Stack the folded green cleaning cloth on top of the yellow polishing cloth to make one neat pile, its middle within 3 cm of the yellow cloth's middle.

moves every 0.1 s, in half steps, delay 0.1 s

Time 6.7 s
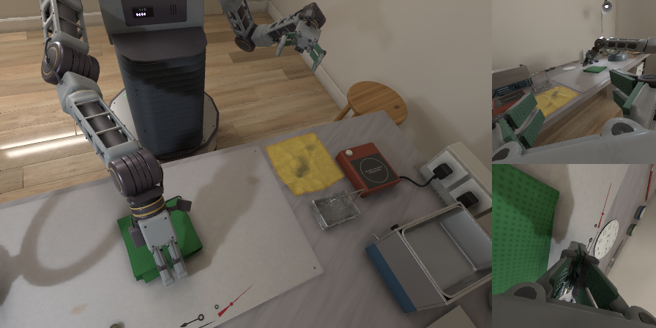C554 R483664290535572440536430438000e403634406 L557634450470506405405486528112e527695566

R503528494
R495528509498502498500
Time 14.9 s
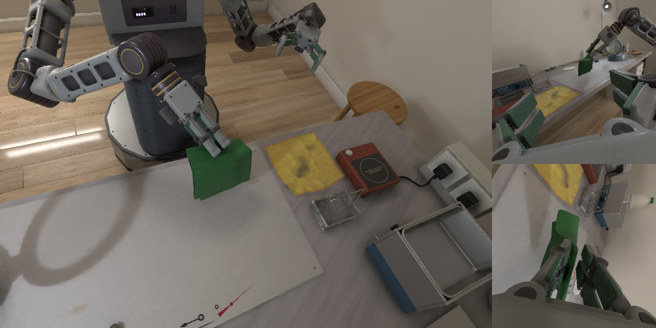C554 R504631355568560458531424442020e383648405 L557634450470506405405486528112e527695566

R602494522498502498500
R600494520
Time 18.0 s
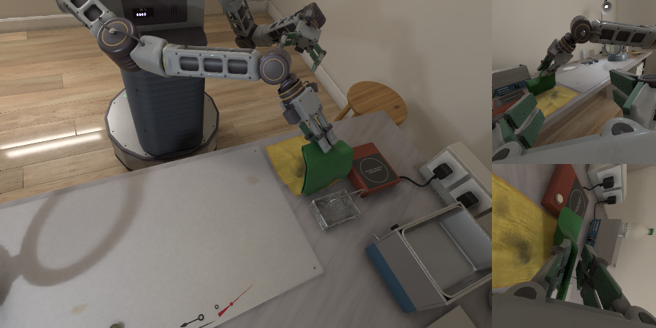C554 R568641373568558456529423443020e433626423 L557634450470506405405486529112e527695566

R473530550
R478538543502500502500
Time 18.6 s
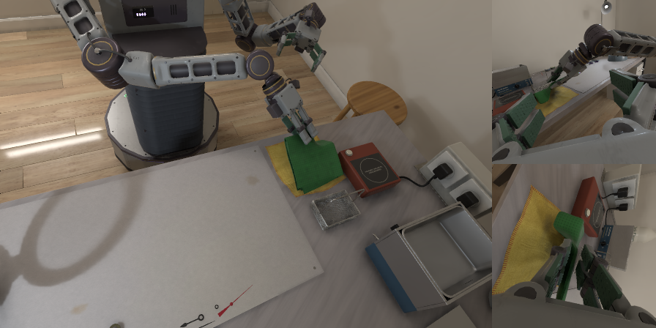C554 R561654387568559456529423443020e422638417 L557634450470506405405486529112e527695566

R492536515
R494532513
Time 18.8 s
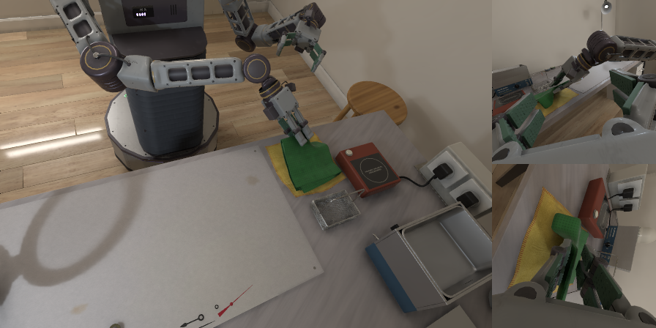C554 R560658388568559456529424442020e422639417 L557634450470506405405486529112e527695566

R495526507
R497516505
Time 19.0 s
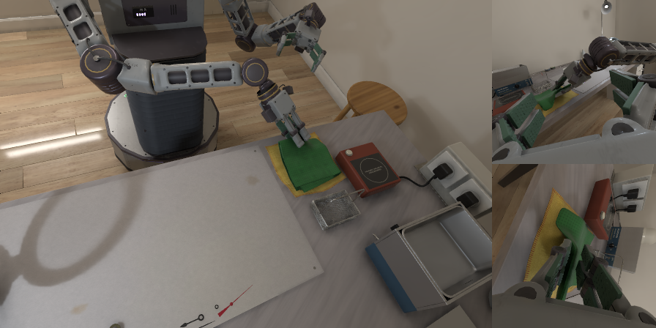C554 R560662390568559456529424442020e421642417 L557634450470506405405486529112e527695566

R496504503
hold
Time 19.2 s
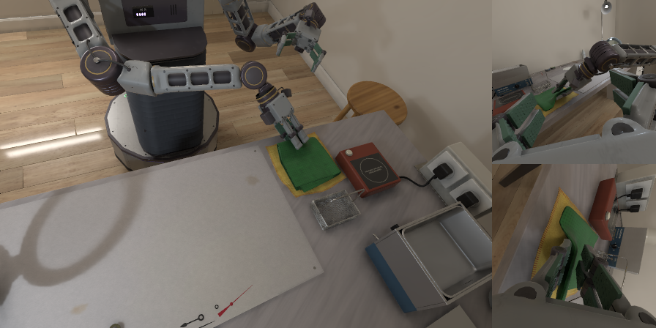C554 R560664390568559456529424442020e420642417 L557634450470506405405486529112e527695566

hold
hold
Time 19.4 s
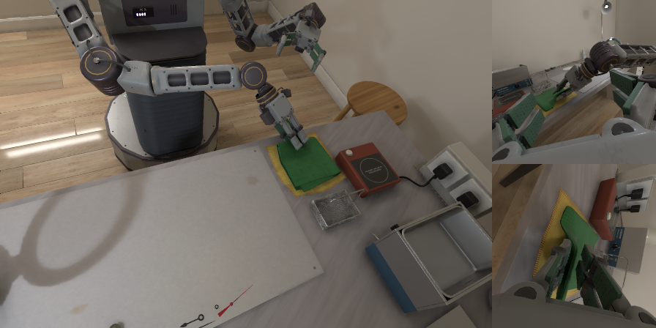C554 R560664390568559456529424442020e420642417 L557634450470506405405486529112e527695566

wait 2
R498494498
hold
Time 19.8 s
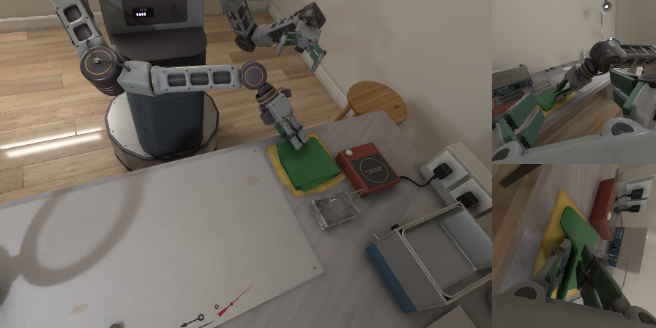C554 R560664390568559456529424442020e420642417 L557634450470506405405486529112e527695566

hold
R498494502500500500516
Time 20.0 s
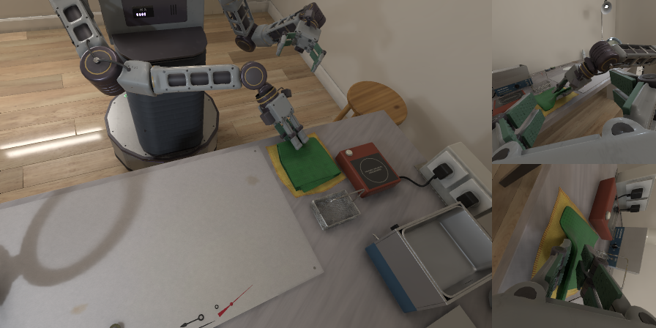C554 R560664390568559456529424442020e420642417 L557634450470506405405486529112e527695566

R497494505500500500518
R490496516502500502500
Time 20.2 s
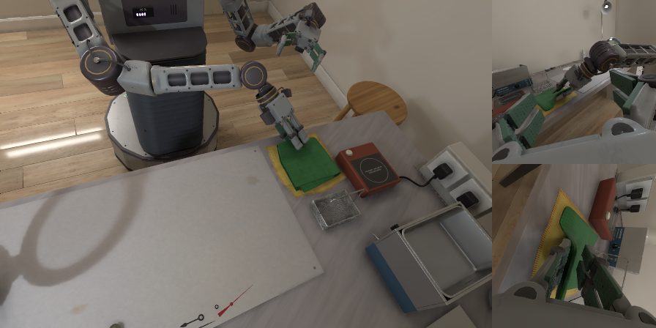C554 R560663390568559456529424442036e420642417 L557634450470506405405486529112e527695566

R485500524508500503500
R487502522519500507500e509506507
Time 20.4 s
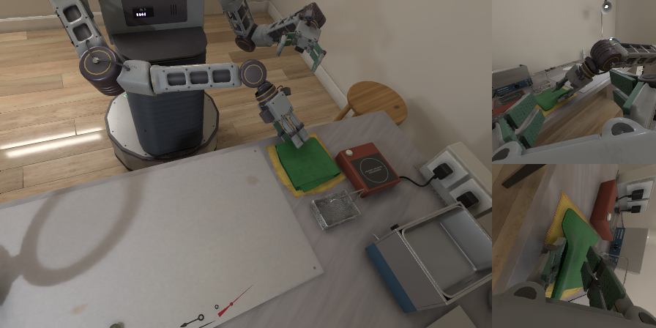C554 R559664392567560457530425441038e420642417 L557634450470506405405486529112e527695566

R490502516528500514500
R495500511531500516500
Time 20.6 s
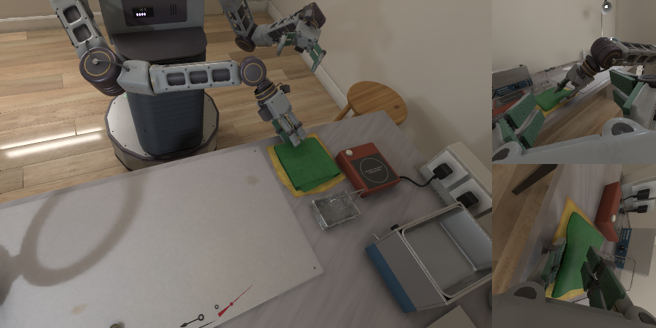C554 R557664394565566463533432435038e420643417 L557634450470506405405486529112e527695566

R497498506532500516500
R495500505535500517500
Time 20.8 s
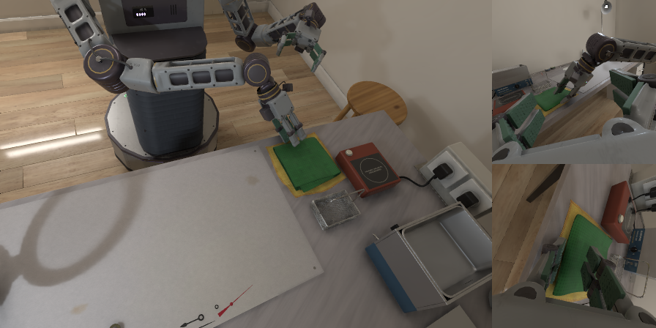C554 R557665395559576473537445425038e424640419 L557634450470506405405486529112e527695566

R495502505532500516500
R497500506526500513500
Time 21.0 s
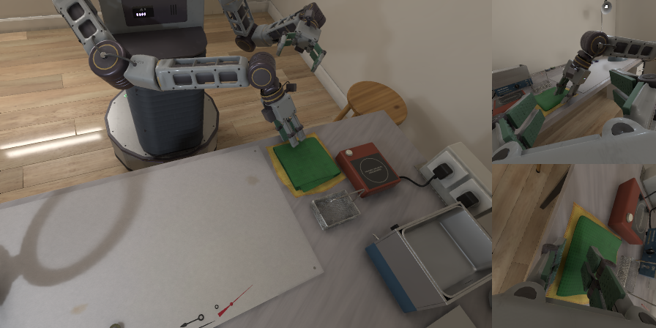C554 R557665395555581481540455420038e426639420 L557634450470506405405486529112e527695566

R495494507519500509506
R492478513506500503500
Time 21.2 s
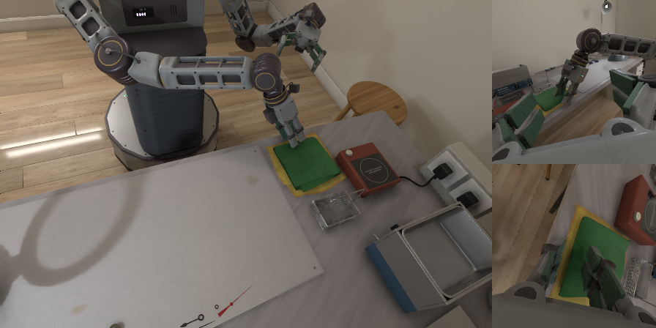C554 R557665396551585489542464417039e430636422 L557634450470506405405486529112e527695566

R486458518494500497512
R475442522485500494500
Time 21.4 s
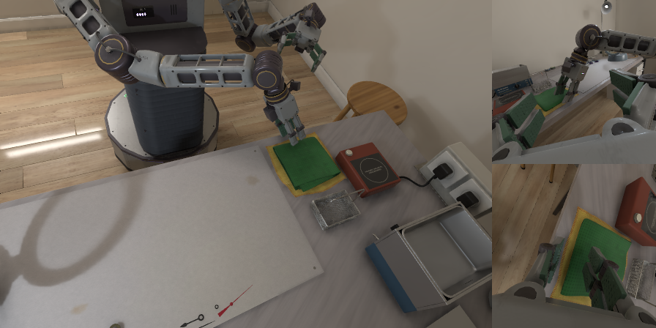C554 R556663397551585490542465416046e430635422 L557634450470506405405486529112e527695566

R463436523481500491514
R452440521478500489500
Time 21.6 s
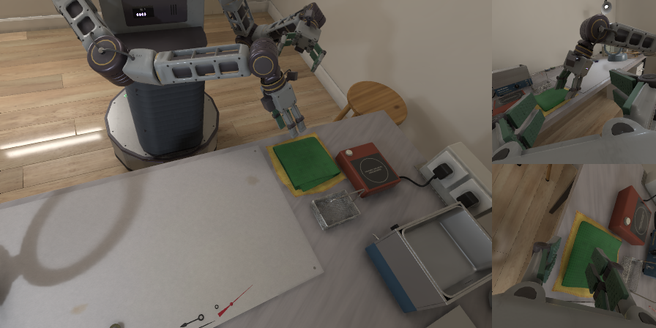C554 R552655400555582483540456420063e424635417 L557634450470506405405486529112e527695566

R444446516478500489515e443512468
R433450509476500489500e437514468
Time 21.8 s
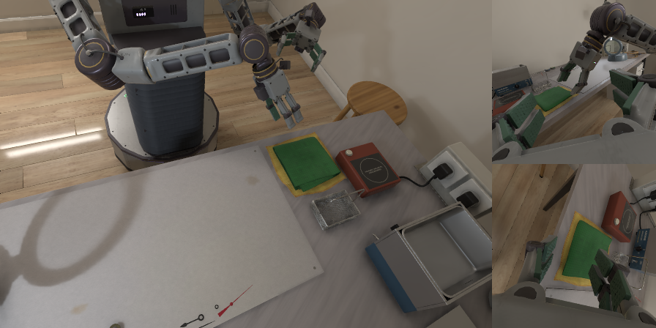C554 R546649402558578476538448424074e417636413 L557634450470506405405486529112e527695566

R424454505474500487511
R426462502476500487500
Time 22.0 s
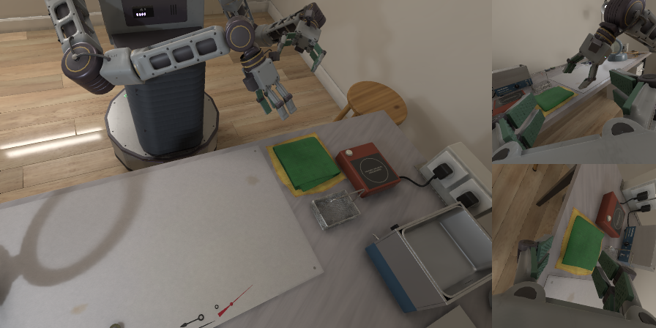C554 R538644403562572468535438430084e409637409 L557634450470506405405486529112e527695566

R433472499479500491500
R453482498485500494500
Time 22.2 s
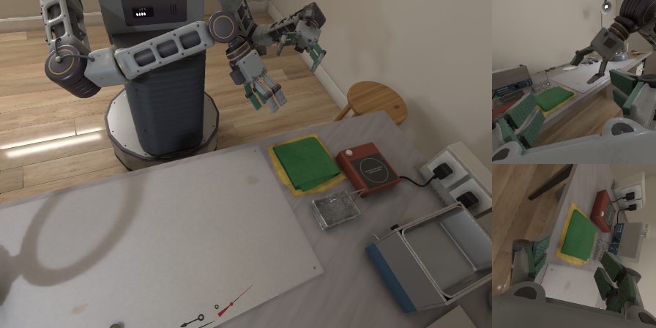C554 R531641402565566462532431435085e401638407 L557634450470506405405486529112e527695566

R480492499
hold
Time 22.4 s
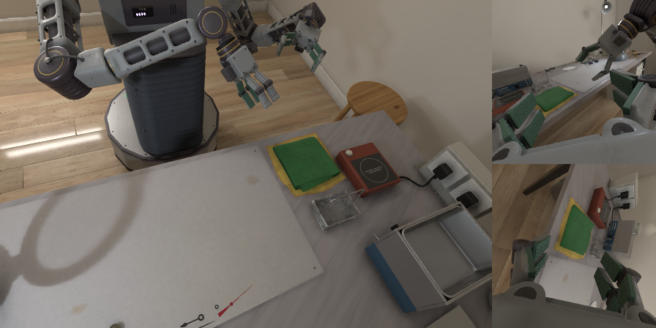C554 R528640402566564461532429437085e399638406 L557634450470506405405486529112e527695566

hold
hold
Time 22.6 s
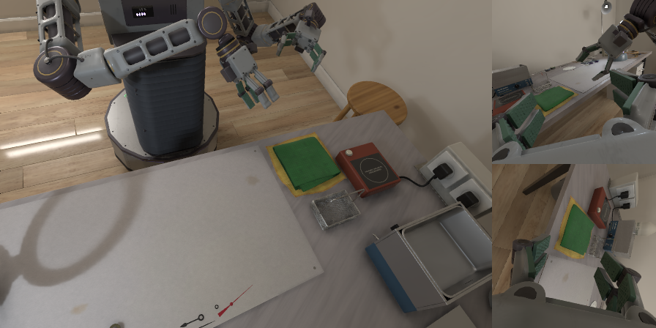C554 R529640402565565461532429437085e399638406 L557634450470506405405486529112e527695566

hold
hold
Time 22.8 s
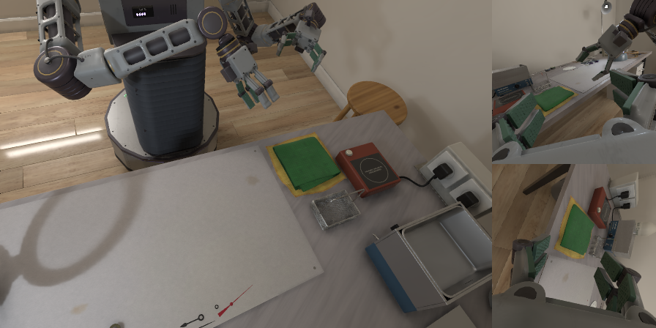C554 R528640402565565461532429437085e399638406 L557634450470506405405486529112e527695566

hold
hold
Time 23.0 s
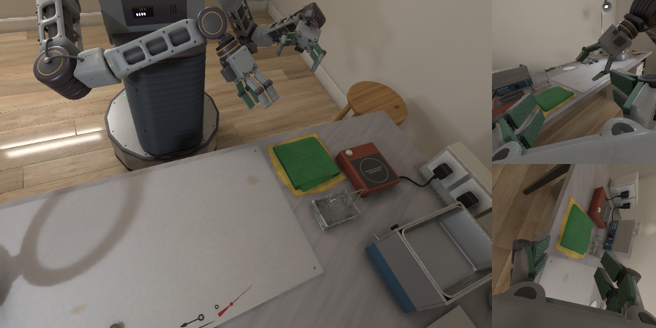C554 R528640402565565461532429437085e399638406 L557634450470506405405486529112e527695566

hold
hold
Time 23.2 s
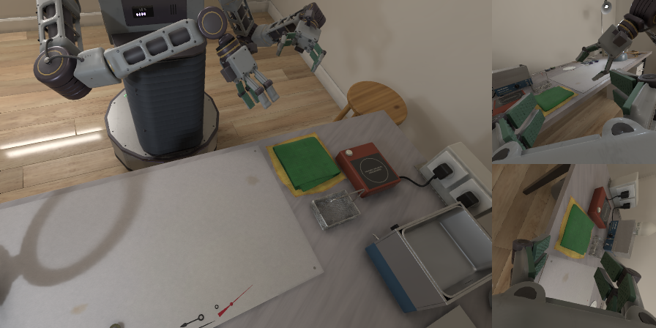C554 R528640402565565461532429437085e399638406 L557634450470506405405486529112e527695566

hold
hold
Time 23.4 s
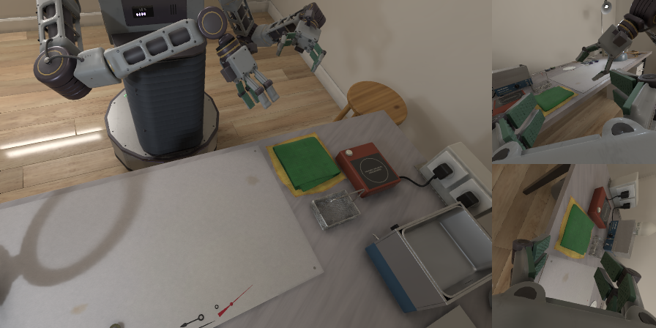C554 R528640402565565461532429437085e399638406 L557634450470506405405486529112e527695566

done
